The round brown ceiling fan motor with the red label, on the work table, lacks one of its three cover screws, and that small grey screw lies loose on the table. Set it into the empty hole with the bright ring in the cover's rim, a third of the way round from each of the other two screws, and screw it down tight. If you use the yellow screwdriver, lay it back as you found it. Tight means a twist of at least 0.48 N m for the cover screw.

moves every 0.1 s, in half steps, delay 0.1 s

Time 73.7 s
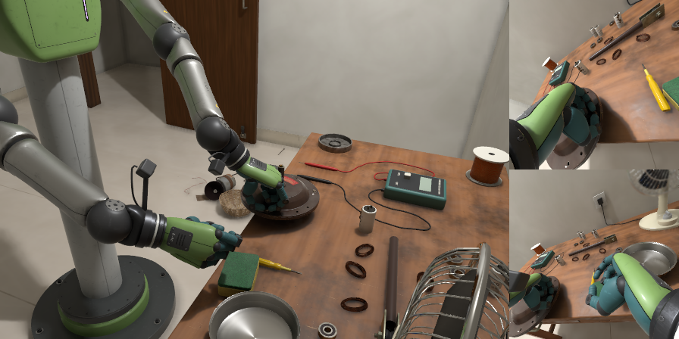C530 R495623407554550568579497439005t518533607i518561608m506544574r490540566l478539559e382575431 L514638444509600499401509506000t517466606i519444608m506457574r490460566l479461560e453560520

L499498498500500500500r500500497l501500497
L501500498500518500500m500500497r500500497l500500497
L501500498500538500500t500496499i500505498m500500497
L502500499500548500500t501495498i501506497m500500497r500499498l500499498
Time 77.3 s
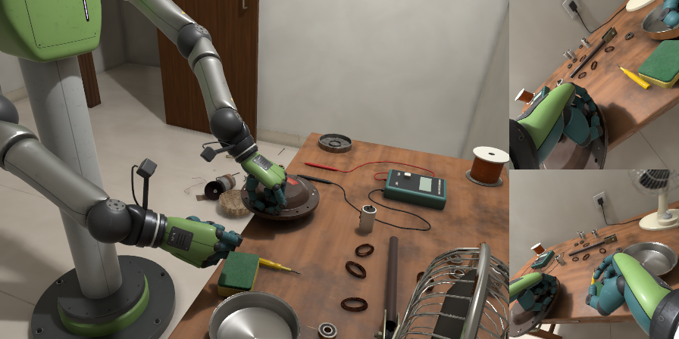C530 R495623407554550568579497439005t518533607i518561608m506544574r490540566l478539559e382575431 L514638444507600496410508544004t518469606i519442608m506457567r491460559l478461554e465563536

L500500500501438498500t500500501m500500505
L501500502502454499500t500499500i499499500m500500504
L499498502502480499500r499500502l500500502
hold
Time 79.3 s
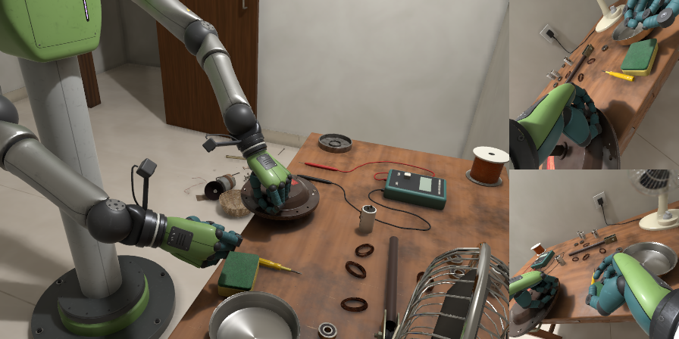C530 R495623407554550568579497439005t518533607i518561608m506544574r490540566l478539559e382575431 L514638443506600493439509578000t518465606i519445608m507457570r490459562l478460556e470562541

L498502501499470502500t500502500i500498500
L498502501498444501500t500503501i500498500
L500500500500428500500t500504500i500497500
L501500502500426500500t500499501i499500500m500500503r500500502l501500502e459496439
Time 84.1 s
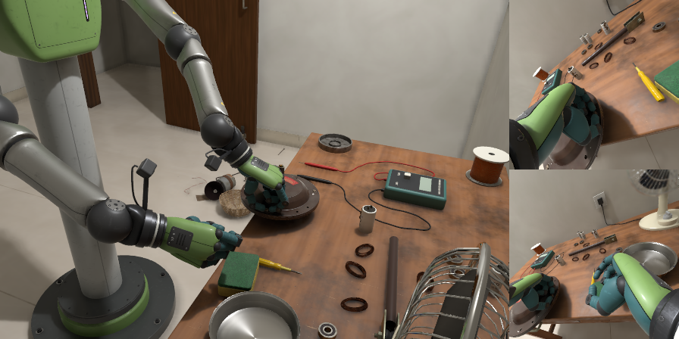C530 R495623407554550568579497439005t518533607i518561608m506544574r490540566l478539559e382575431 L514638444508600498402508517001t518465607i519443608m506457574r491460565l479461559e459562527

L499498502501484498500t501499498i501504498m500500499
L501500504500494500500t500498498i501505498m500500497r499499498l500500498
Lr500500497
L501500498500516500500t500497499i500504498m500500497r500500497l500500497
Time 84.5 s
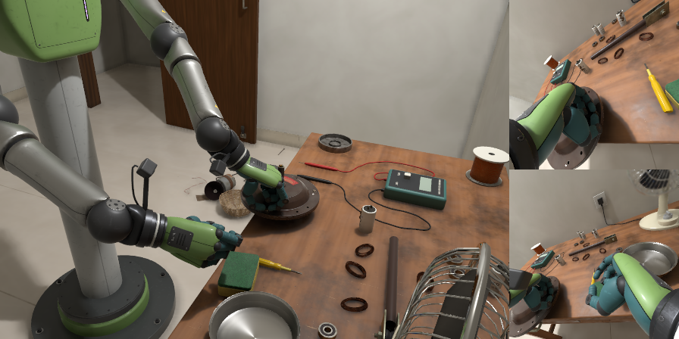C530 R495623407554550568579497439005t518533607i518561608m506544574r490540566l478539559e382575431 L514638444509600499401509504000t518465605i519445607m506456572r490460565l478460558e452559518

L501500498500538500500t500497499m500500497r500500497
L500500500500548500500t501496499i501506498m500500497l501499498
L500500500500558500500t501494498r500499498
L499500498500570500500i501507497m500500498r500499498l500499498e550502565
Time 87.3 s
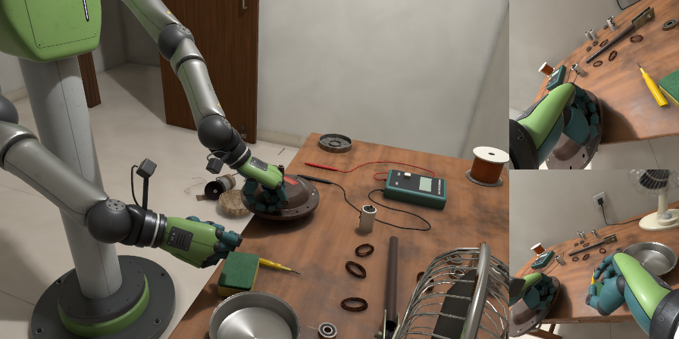C530 R495623407554550568579497439005t518533607i518561608m506544574r490540566l478539559e382575431 L514638444509600499402509519000t517465607i519445609m506457574r490460566l479461559e455561523

L500502500500562500500t501497498i501503497m500500498r500500498l500500498
L499500498501574502500t501495498i501504497m500500497r500500497
L499500498501574502500t500495498i501506497m500500497r500500497l501500497e539492549
L499500498498568501500t500497499i501504498l500500499e530486533
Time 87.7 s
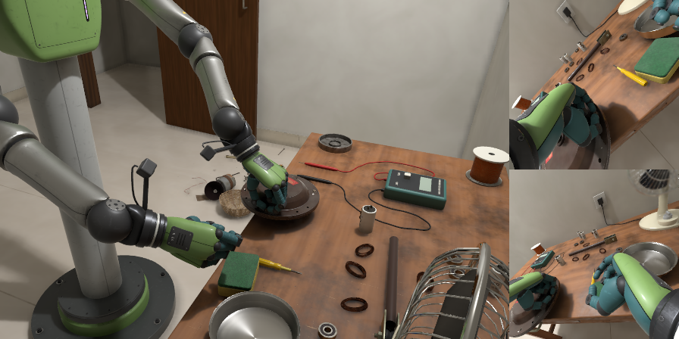C530 R495623407554550568579497439005t518533607i518561608m506544574r490540566l478539559e382575431 L514638444507600496422508562000t518465606i519445608m506457572r490460563l479461558e466563537

L499500498498542501500t500499499i500501499m500500501r500500501l500500501
L498500501498510501500t500501500i500499500m500500502r500500502
L498500501500470500500t500502500i500498500
L499500502500442500500t500503500i500498500
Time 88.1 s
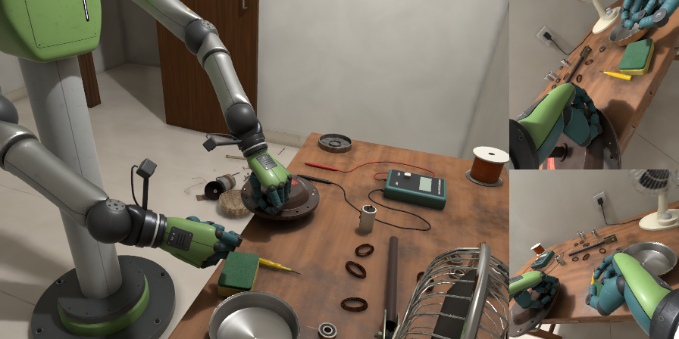C530 R495623407554550568579497439005t518533607i518561608m506544574r490540566l478539559e382575431 L514638444506600494437508577000t518465606i519444608m507457572r491460564l479461558e470561541

L498500501500428500500t500504500i499497500
L500502500500424500500t500499501i500502500m500500502r500500502l500500502
L499500498499430498500t499496501i500505500
L500500500499438498500
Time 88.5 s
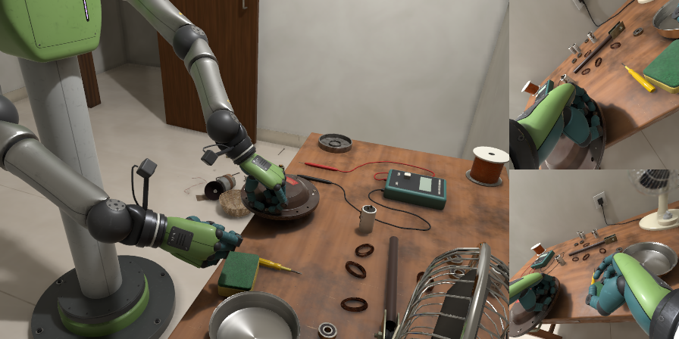C530 R495623407554550568579497439005t518533607i518561608m506544574r490540566l478539559e382575431 L514638444507600497407508535002t518467606i519443608m507457573r491460565l478461559e463563533

L499500502502448499500t500496500i500499500
L497500503502470499500t501498498i501502498l501500499
L499500502502488499500t501497497i501504497m500500498r499500498l501500498
L501502502500496500500t501499498i501506497m500500497r500500497l501500497
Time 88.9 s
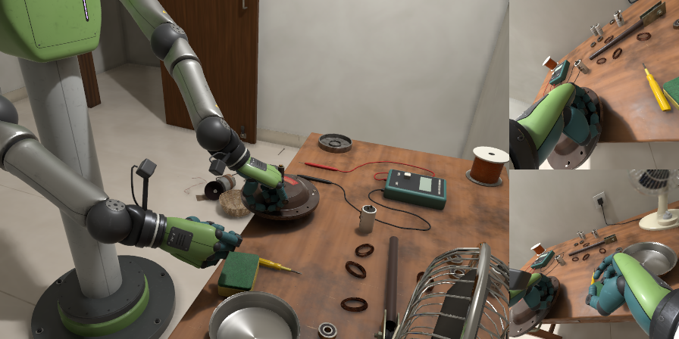C530 R495623407554550568579497439005t518533607i518561608m506544574r490540566l478539559e382575431 L514638444508600500401508506000t518464606i519444608m507457574r491460566l479461559e452560519

L499502498500502500500t500498499m500500497
L499500498500522500500t500497499m500500497r500500497l500499498
L499500498500538500500t501496499i501506498m500500497l500499498
L500500500500546500500t501495498i501507497m500500497r500499498e556516569
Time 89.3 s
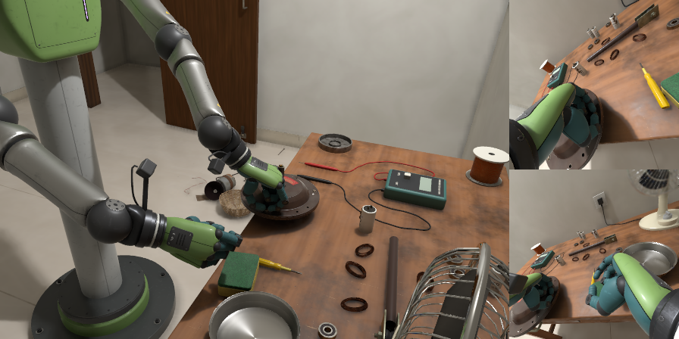C530 R495623407554550568579497439005t518533607i518561608m506544574r490540566l478539559e382575431 L514638444508600499402508515000t518465606i519445608m507457570r490460562l479460556e454561521

L500500500500558500500t500494497m500500497r500499498l500499498e553508568
L499502498500570500500t500493497i501508496m500499498r500499498e551504566
L499502498500574500500i502509495m500499498r499499498l500500498e542498557
L499502498500576500500l500500499e533492540
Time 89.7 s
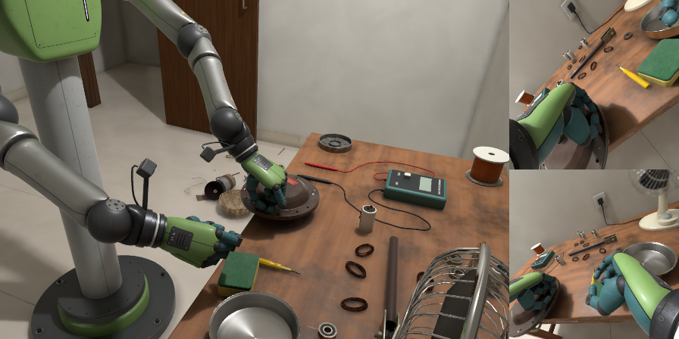C530 R495623407554550568579497439005t518533607i518561608m506544574r490540566l478539559e382575431 L514638444507600496418508557000t518465606i519445608m507456567r490459560l479459554e465563536

L500502500498554501500t501497499i501504498r500500499
L500500500498522501500t500501500i499500500m500501501r501500501l500500501
L498502501500484500500i499499500
L499502502500452500500t500503500i499498500r500500501
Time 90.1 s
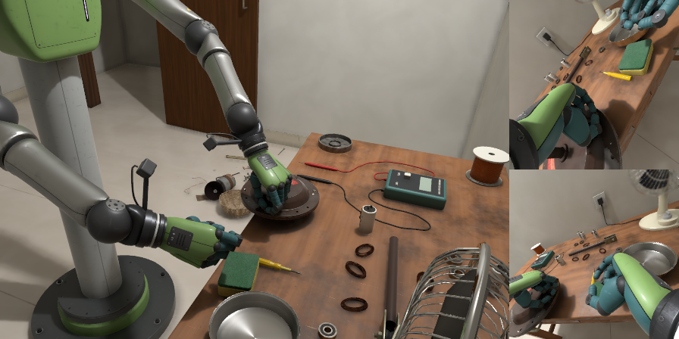C530 R495623407554550568579497439005t518533607i518561608m506544574r490540566l478539559e382575431 L514638443506600494439508578000t518465606i519445609m507456567r491459560l478459554e470562541

L498502501500432500500t500503500i499497500
L500502500500424500500t500505500i499496500
L500500500500426500500t500495500i500501499m499500507r500501506l501502505
L499498502500434500500t500495500i500501499
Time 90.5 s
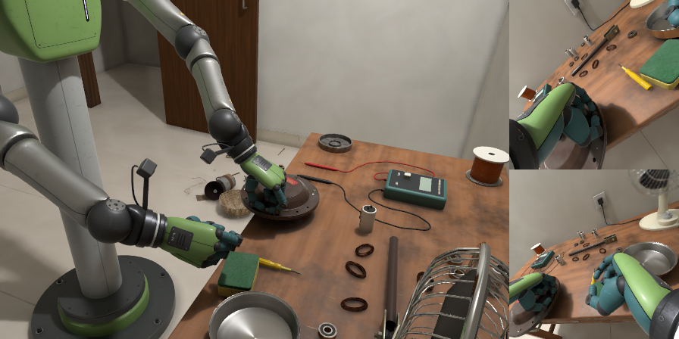C530 R495623407554550568579497439005t518533607i518561608m506544574r490540566l478539559e382575431 L514638444507600497406508534004t518468606i518441608m507457569r490459561l478460556e461564531

L501500502501442498500t500496500
L500500500501460498500t500498500
L498498501502482499500t500500499i500503499
Lt501499498i501504498m500500498r500500498l500499498
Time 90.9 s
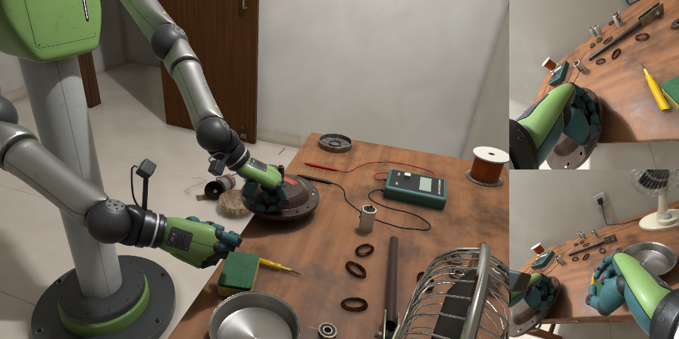C530 R495623407554550568579497439005t518533607i518561608m506544574r490540566l478539559e382575431 L514638444509600500401509506000t518464606i518443608m506457574r490460566l479461559e452560519

L501500502t500499498i501504498m500500497r500500497
L501500498500512500500t500497499i501504499
L501500498500532500500m500500497r500500497l500500498e552518558
L500500500500544500500t501495499i501505498
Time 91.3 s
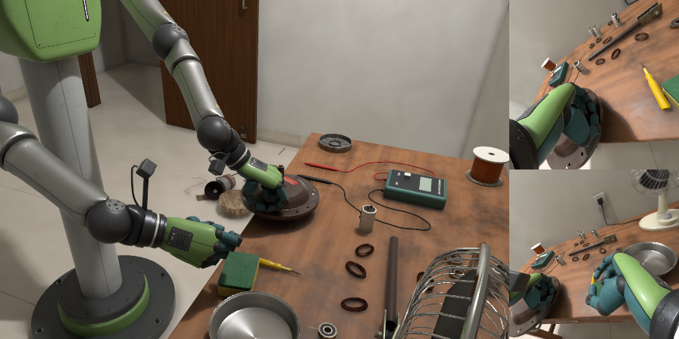C530 R495623407554550568579497439005t518533607i518561608m506544574r490540566l478539559e382575431 L514638444508600500401508512000t517465606i519445608m506457571r491460563l479460557e453560520

L501500502500552500500t501494498i501506497m500500497r499499498l500500498
L500500500500564500500t501493497i501507496m500499498r499499498l500499498
L502502499500572500500i501508496m500499498
L499502498500576500500t501492496i501509495m500499498r500499498l500499498
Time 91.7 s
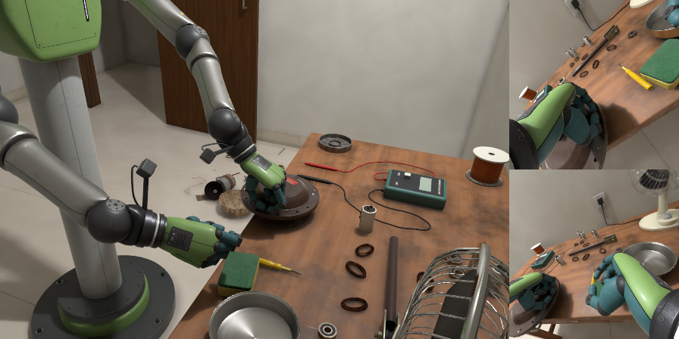C530 R495623407554550568579497439005t518533607i518561608m506544574r490540566l478539559e382575431 L514638444508600497416508553000t518464606i519445608m506456568r490459560l478460555e464563535

L499502498500564500500t500495497i500505497m500500499l500500499e527486528
L500500500498534501500t500499500i500501500m500501501r500500501l500500501
L500502500498500501500t500501500i500499500
L500502500501464502500t500502500i500498500m500500501
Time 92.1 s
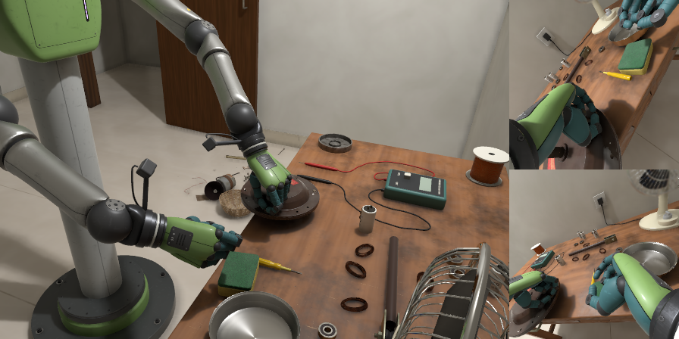C530 R495623407554550568579497439005t518533607i518561608m506544574r490540566l478539559e382575431 L514638444506600494439509579000t518464606i519445608m506456567r490458560l478460554e470562541

L501502502500438500500t500503500i500497500
L500500500499426498500t500504500i500497500
L500498500499426498500t499496500i500504499m500500507r500501505l501502505
L498498501500432500500i500505500
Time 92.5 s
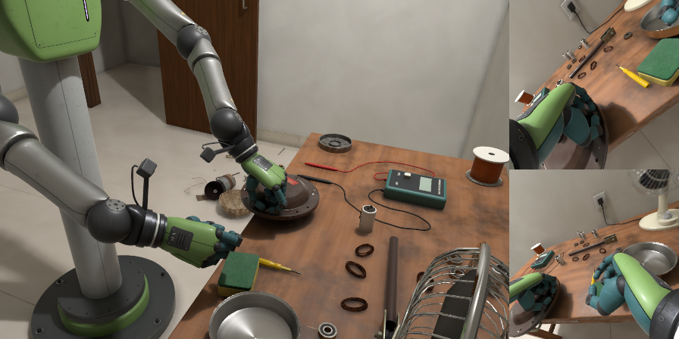C530 R495623407554550568579497439005t518533607i518561608m506544574r490540566l478539559e382575431 L514638444508600497408508539003t518467606i519442608m506456569r490459562l478460556e462564532

L499500502500440500500t500496500r500501504
L500500500502454499500t500501499i500501499
L498502501502474499500t501498498i501504497m500500499r500500499l500499499
L499500502501490498500m500500497r500500498l501499498
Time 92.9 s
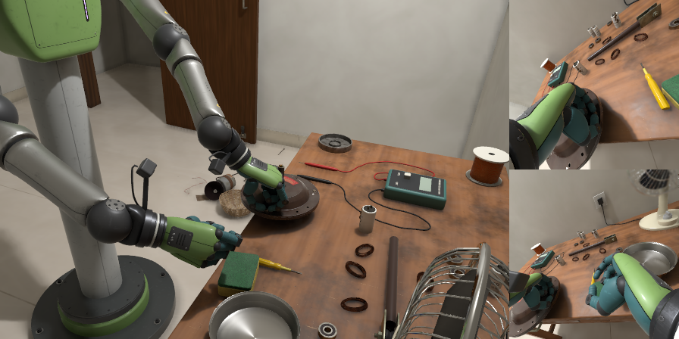C530 R495623407554550568579497439005t518533607i518561608m506544574r490540566l478539559e382575431 L514638444508600500401508508000t517465606i519444608m506457574r490460566l479461560e453560520

L499500502500496500500t501497499i501505498r500500497l501500497
L500500500500504500500t500496498i501506497m500500497r500500497l501500497
L501500498500522500500t500495498m500500497r500500497
L499500498500538500500t500494497i501507496m500500497r500499498l500499498e554520563
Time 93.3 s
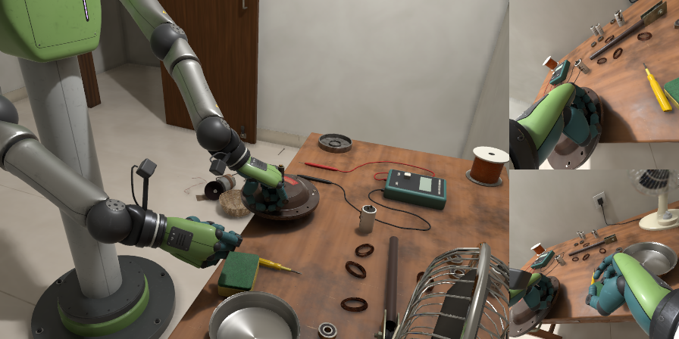C530 R495623407554550568579497439005t518533607i518561608m506544574r490540566l478539559e382575431 L514638444508600500401508512000t517464606i519445608m506456570r490460562l479461556e454561522

L500500500500546500500t501493497m500500497r500499498l500499498e556510565
L501500498500556500500i502508496m500500497r500499498e552504564
L501500498500570500500t501493496m500500497r500499497l500499498e548502565
L499500498500574500500t501491496i502509495m500500497l500499498e541498555
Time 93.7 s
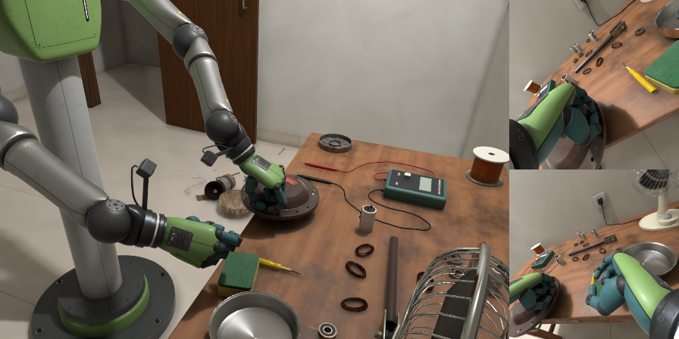C530 R495623407554550568579497439005t518533607i518561608m506544574r490540566l478539559e382575431 L514638444508600497415508552000t518464606i520445608m506456566r490459559l479460554e466563536

L499502498500574500500e530492539
L499500498498552501500t500496498i500504498m500499500
L500500500498524501500t500501500i499500500m500500502r500500501l500501501
L500502500500486500500t500502500i499499500
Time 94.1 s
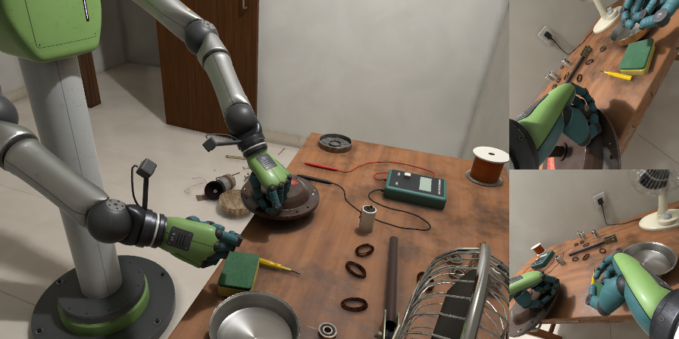C530 R495623407554550568579497439005t518533607i518561608m506544574r490540566l478539559e382575431 L514638443506600493440509579000t517464606i520445609m506456565r490458558l478459553e470561541

L501502502500450500500t501502500i500498500
L501500502500432500500t500503500i500497500
L501500502500424500500t500504500i500495500r500500501l500500501
L500500500500428500500t500504500i499494499m500500504r500502503l500500502
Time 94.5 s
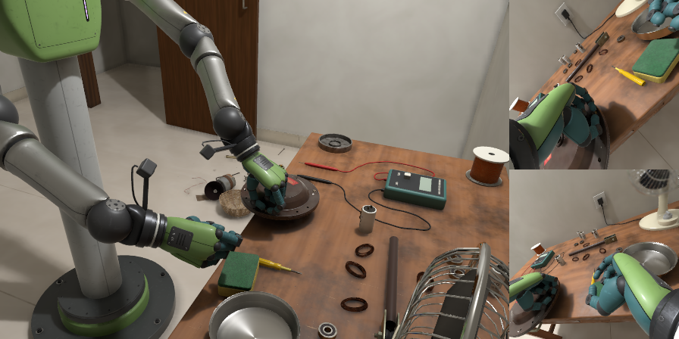C530 R495623407554550568579497439005t518533607i518561608m506544574r490540566l478539559e382575431 L514638444507600496415508552002t518467606i520442609m506456566r490458559l478460554e467563538

L498500501502436499500t500502500m500500506r500502503
L501500502501442498500i499497499m500500506r500502503
L501498502501460498500i499499500r500500502l500500502
Lm500500502r500500502
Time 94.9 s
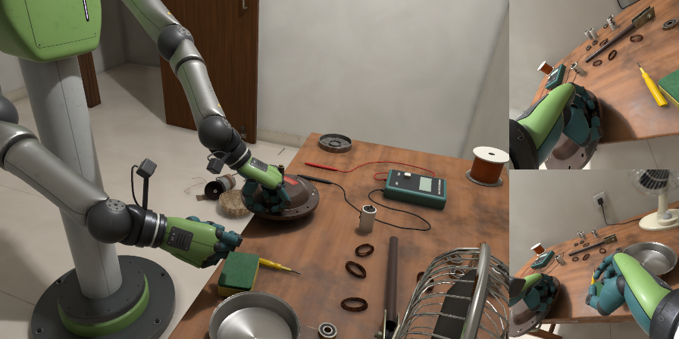C530 R495623407554550568579497439005t518533607i518561608m506544574r490540566l478539559e382575431 L514638444508600499401508510008t518469606i519437607m506456573r490461563l478460556e455561523

Lr500500502
Lr500500502l501501503
Lt500499500i500501500r500499502
L501500502500498500500t500495500i500505500
hold
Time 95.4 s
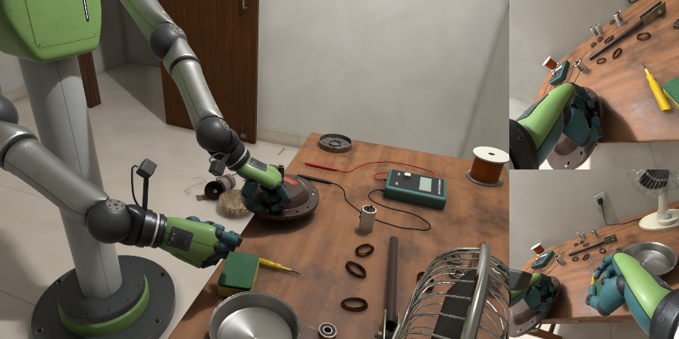C530 R495623407554550568579497439005t518533607i518561608m506544574r490540566l478539559e382575431 L514638444509600500401509506008t518469606i518437608m506457574r490460565l479461559e451560518

L501500502500498500500i501505500
Li501505500
L502500499500512500500t500499500i501505500
L504500499500532500500t500504500i500505500e552516558
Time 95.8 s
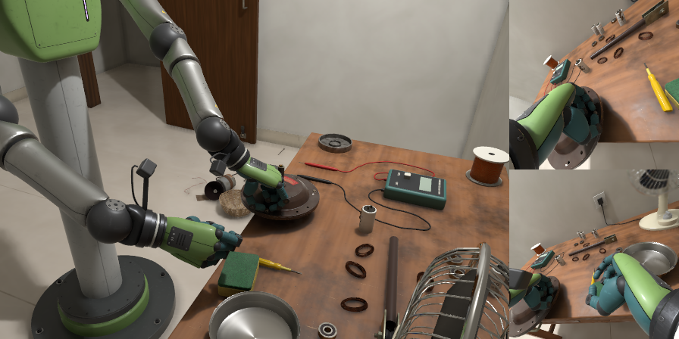C530 R495623407554550568579497439005t518533607i518561608m506544574r490540566l478539559e382575431 L514638444509600500400509505000t518465606i519443608m506457574r490460566l479461560e451560518

L502502501500544500500t500501500i500501499e560516570
L501502502500554500500t500496498i500504497m500500499r500500498l500500498e554512572
L499500498500568500500m500500497r500500497e550508571
L500500500500574500500i501504498l500500497e545500562
